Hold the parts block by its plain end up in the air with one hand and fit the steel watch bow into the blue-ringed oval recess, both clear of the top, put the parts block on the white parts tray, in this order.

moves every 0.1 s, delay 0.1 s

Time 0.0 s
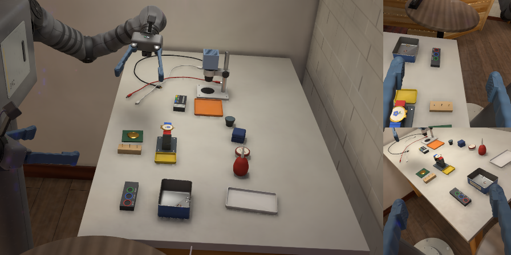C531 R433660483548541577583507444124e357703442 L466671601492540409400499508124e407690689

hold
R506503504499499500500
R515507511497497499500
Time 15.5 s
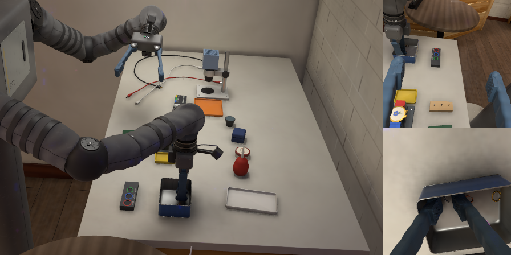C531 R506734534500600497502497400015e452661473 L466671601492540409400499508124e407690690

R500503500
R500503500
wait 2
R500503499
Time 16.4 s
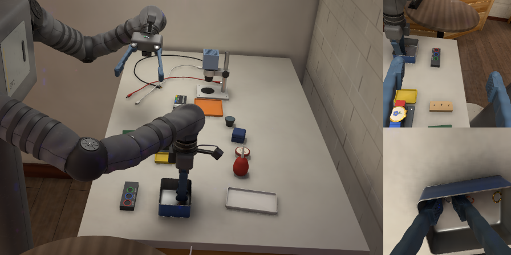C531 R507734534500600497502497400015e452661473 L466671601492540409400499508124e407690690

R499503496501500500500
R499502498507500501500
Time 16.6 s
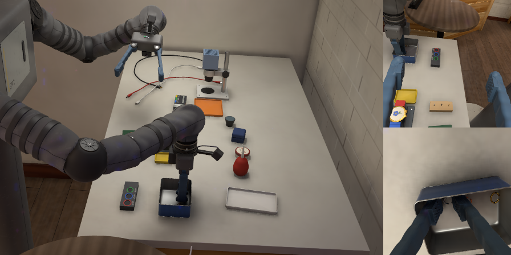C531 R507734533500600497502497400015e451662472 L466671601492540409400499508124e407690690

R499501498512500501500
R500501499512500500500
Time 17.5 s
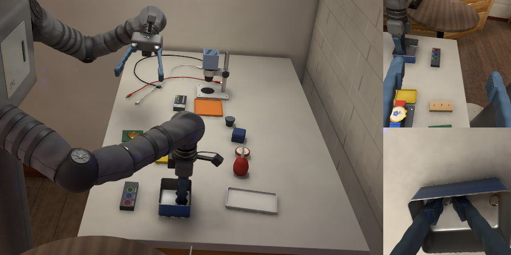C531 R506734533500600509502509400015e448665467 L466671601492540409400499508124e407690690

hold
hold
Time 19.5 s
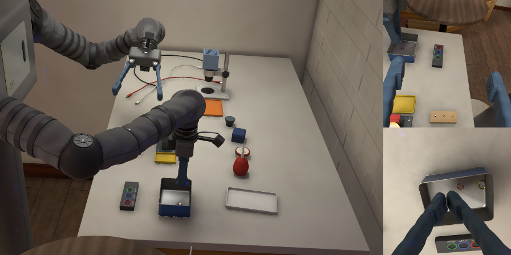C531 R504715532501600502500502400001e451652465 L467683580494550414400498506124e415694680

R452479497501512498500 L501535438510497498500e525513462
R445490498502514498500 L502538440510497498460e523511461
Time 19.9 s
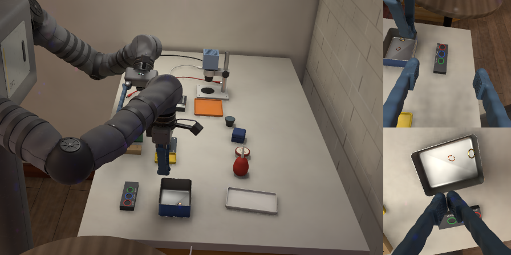C531 R486710531505600503484504401001e445653455 L468697559497561421400499504084e423699668

R463498499502510499500 L501552453510497499500
R477499499 L501555460509497499500
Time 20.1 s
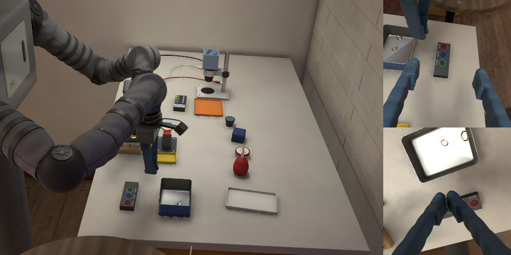C531 R481709530507600504480506402001e443655452 L468703553497564423400499503064e425700662

L500554468508498499500
L500546477506498499500
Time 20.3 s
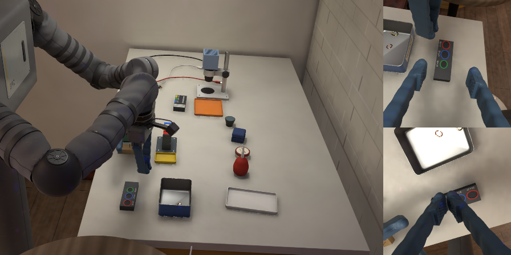C531 R479709530506600504478506403001e442655451 L468712547498567426400499501061e426702657

L500536485505499499500e495510486
R500500500501500500500 L500522492
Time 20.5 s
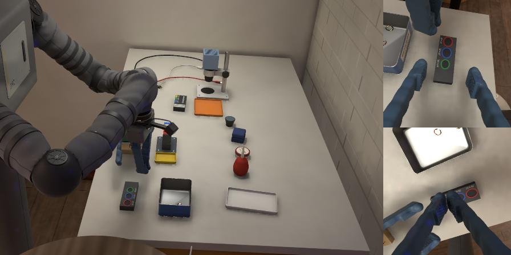C531 R478709530506600504478506403001e442655451 L468720543499570428400500501061e425704655

hold
hold
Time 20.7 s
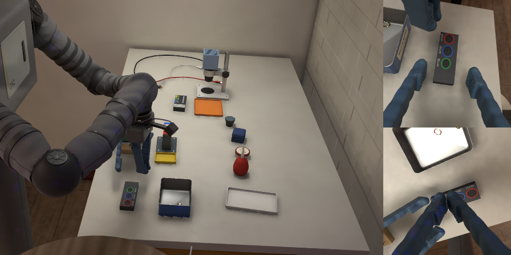C531 R478709530506600505478506403001e442655451 L468721543499570429400500501061e425705654

hold
hold
L499507497
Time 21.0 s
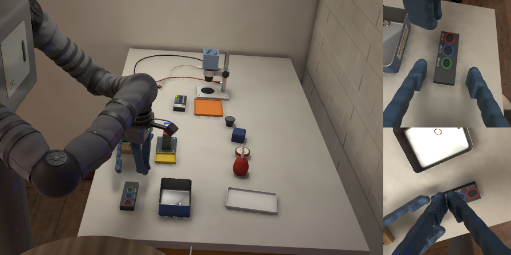C531 R478709530506600505478506403001e442655451 L468721543500570429400500501061e425705654

L499514493500499500500
L499522490
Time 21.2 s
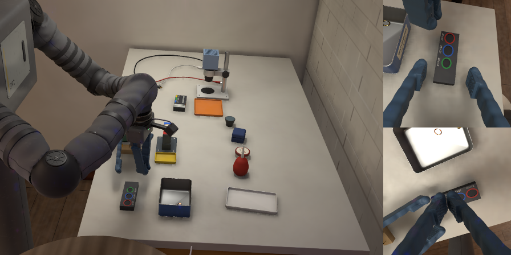C531 R478709530506600505478506403001e442655451 L468723542500571429400500501061e424706653

L500524489
L500523490
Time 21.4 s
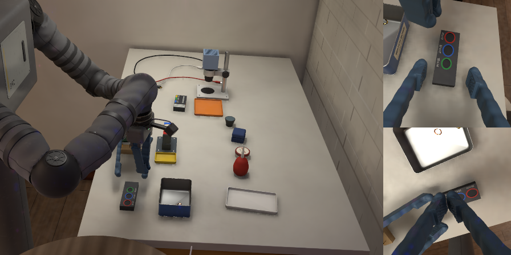C531 R478709530506600505478506403001e442655451 L468727540500571429400500500061e423707652

L500519492
hold
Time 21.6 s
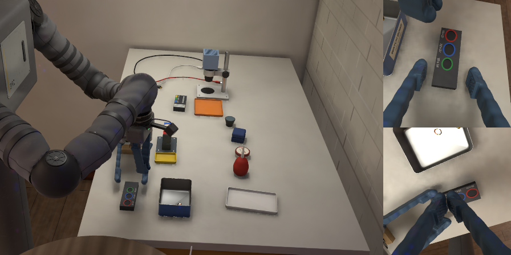C531 R478709530506600505478506403001e442655451 L468730539500570429400500500061e422708650

L500506498
hold
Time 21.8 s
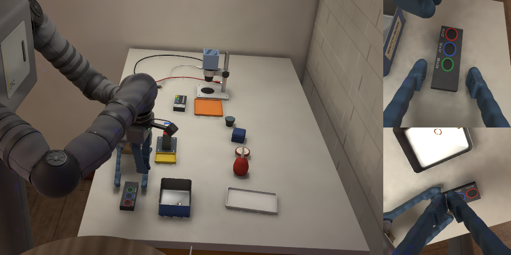C531 R478709530506600505478506403001e442655451 L468732538500570429400500500061e422709650

hold
L500500500501500500468
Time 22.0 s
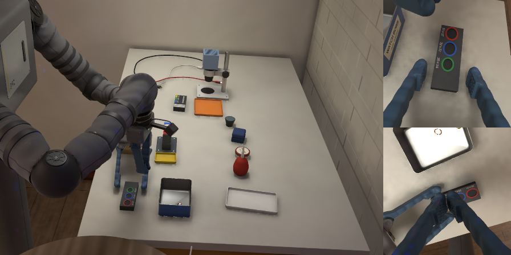C531 R478709530506600505478506403001e442655451 L468732538500570429400500500061e422709650

hold
hold
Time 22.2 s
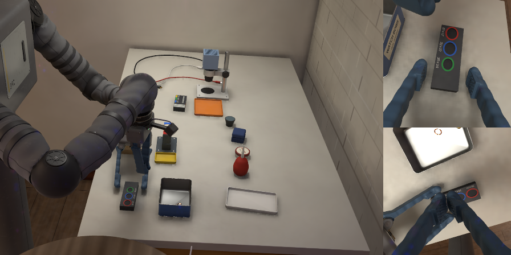C531 R478709530506600505478506403001e442655451 L468732538500571430400500500061e422709650

hold
hold
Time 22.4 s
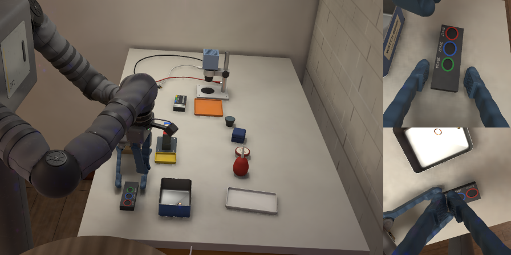C531 R478709530506600505478506403001e442655451 L468732538500571430400500500039e422708650

hold
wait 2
L500490500
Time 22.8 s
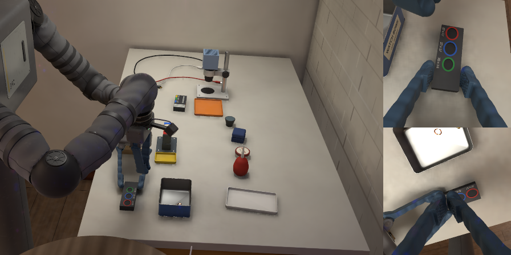C531 R478709530506600505478506403001e442655451 L468732538500571430400500500039e422708650

L500479500
L502467500e513491499
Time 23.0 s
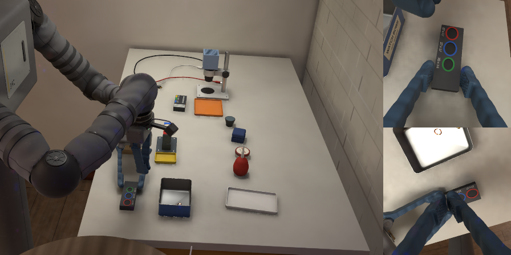C531 R478709530506600505478506403001e442655451 L468728538500571430400500500039e423708650

L505462500500500499500e517488497
L514465500500500498500
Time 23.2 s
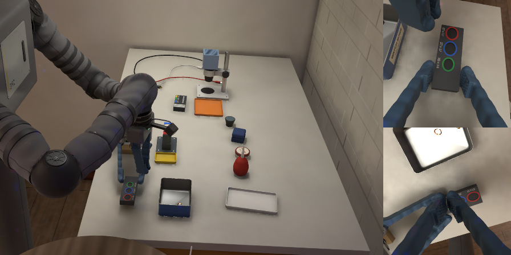C531 R478709530506600505478506403001e442655451 L469722538501571430400500500039e426706650

L523471499500500497500
L526482499500500496500
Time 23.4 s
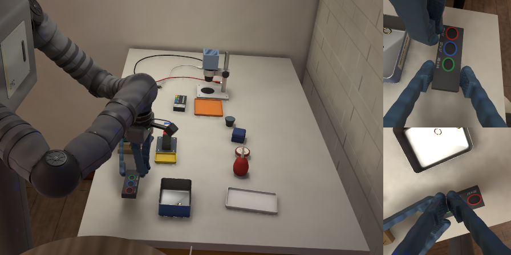C531 R478709530506600505478506403001e442655451 L473717538502571430400502500039e429703649

L524489499
L516495500
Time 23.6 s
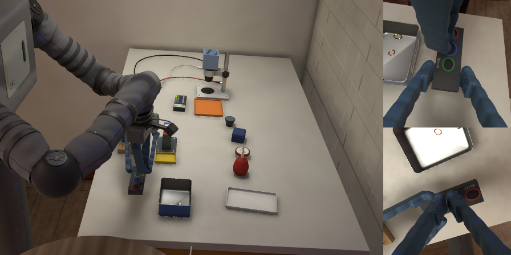C531 R478709530506600505478506403001e442655451 L476716538503571430400504500039e432701648

hold
L503499500499500499500
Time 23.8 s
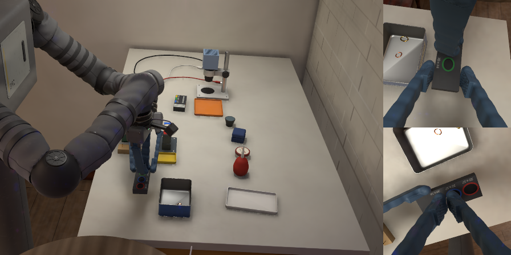C531 R478709530506600505478506403001e442655451 L478716538503571430400504500039e433701648

hold
hold
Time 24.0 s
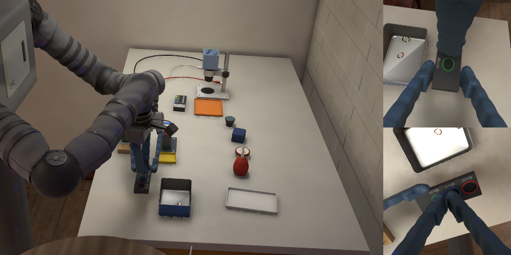C531 R478709530506600505478506403001e442655451 L478716538504571430400505500039e432701648

hold
R499506500
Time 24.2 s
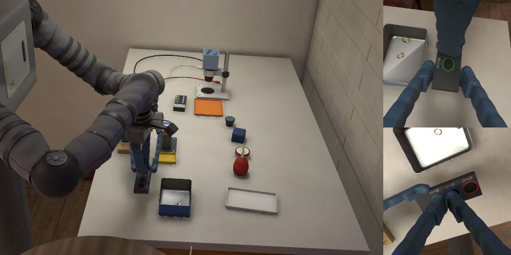C531 R478709530506600505478506403001e442655451 L478716538504571430400505500039e432701648

R499512501
R499516500499499500500
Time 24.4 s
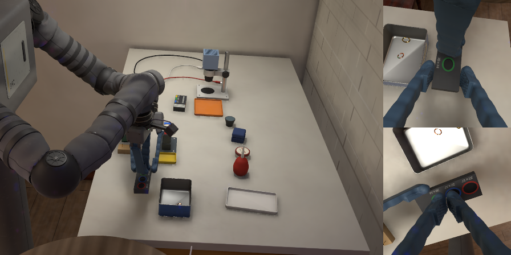C531 R478711530506600505478506403001e441656451 L478716538504571430400505500039e432701648

R500515500
R500510500
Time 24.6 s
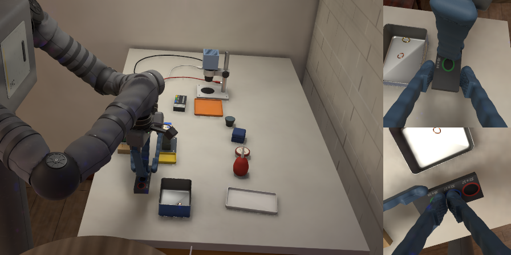C531 R478713530506600505478506403001e441657451 L478716538504571430400505500039e432701648

hold
hold
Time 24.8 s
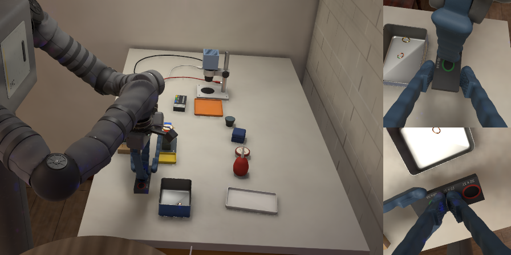C531 R478715530506600504478506403001e441658451 L478716538504571430400505500039e432701648

R500501500500500500510
R500500500500500500503
R500499500500500500506
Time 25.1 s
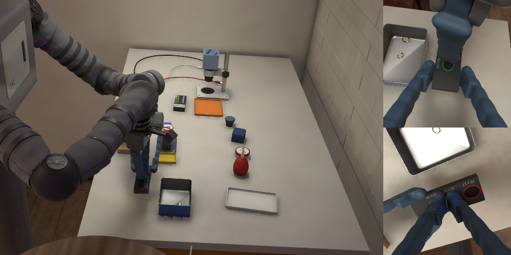C531 R478715530506600504478506403001e441658451 L478716538504571430400505500039e432701648

hold
hold
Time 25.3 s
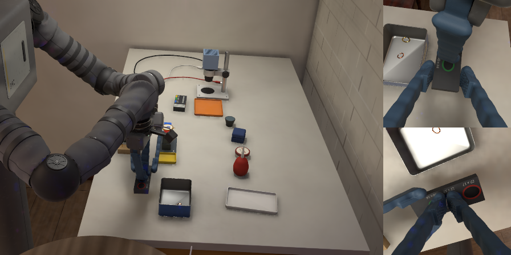C531 R478714530506600504478506403016e441658451 L478716538504571430400505500039e432701648

hold
hold
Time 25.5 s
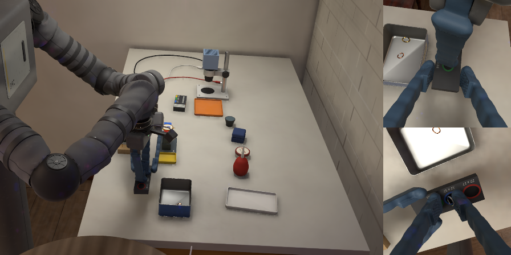C531 R478714530506600504478506403012e441658451 L478716538504571430400505500039e432701648

R500499500500500500504
R500499500500500500508
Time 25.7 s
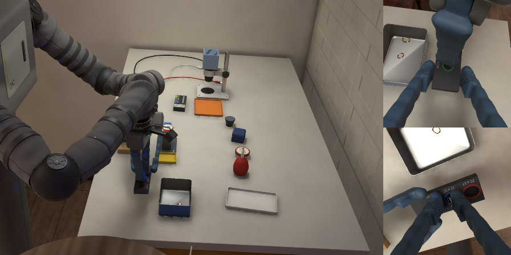C531 R478714530506600504478506403016e441658451 L478716538504571430400505500039e432701648

hold
R499499500500500500504
